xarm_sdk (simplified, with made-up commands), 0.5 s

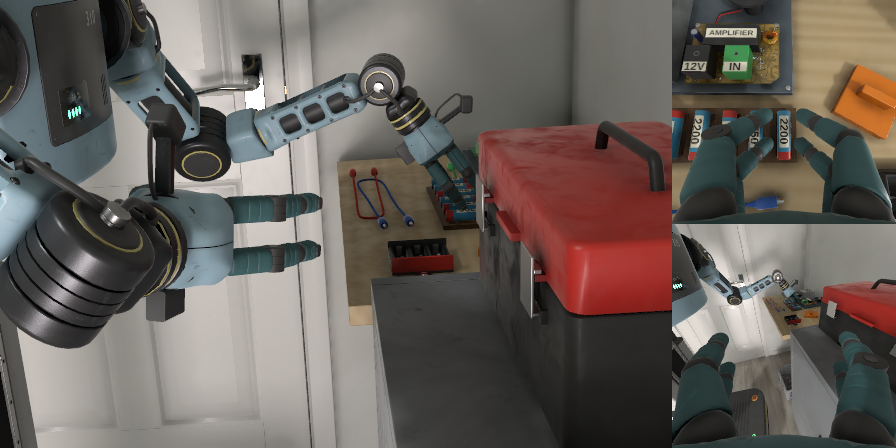R 343 -314 235, 18 97 -19, 98 -19 -5, 112, tips 19 -66 131, 19 66 131, -19 66 131, -19 -66 131. L 565 386 57, 57 6 -82, 10 -100 0, 23, tips 19 20 131, 19 -20 131, -19 -20 131, -19 20 131. Base. Camera 498 -986 444, -10 95 -30, 99 8 -6
right.set_servo_cartesian([343.3, -314.0, 235.4, -166.2, -79.0, 65.3])
right.set_gripper_position(850)
right.move_thumb(18.6, -65.8, 131.2)
right.move_index(18.6, 65.7, 131.2)
right.move_middle(-18.6, 65.7, 131.2)
right.move_ring(-18.6, -65.7, 131.2)
left.set_servo_cartesian([564.9, 386.3, 56.7, 180.0, -34.8, 5.6])
left.set_gripper_position(177)
left.move_thumb(18.6, 19.7, 130.9)
left.move_index(18.6, -19.7, 131.3)
left.move_middle(-18.6, -19.7, 131.3)
left.move_ring(-18.6, 19.7, 131.2)
base.move(0.0, 0.0, 0.0)

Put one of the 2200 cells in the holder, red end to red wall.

right.set_servo_cartesian([342.9, -313.8, 235.6, -166.6, -79.0, 65.7])
left.set_servo_cartesian([576.6, 388.4, 34.2, 180.3, -35.2, 6.0])
left.set_gripper_position(110)
left.move_thumb(18.6, 14.7, 131.0)
left.move_index(18.6, -14.7, 131.2)
left.move_middle(-18.6, -14.7, 131.2)
left.move_ring(-18.6, 14.7, 131.2)
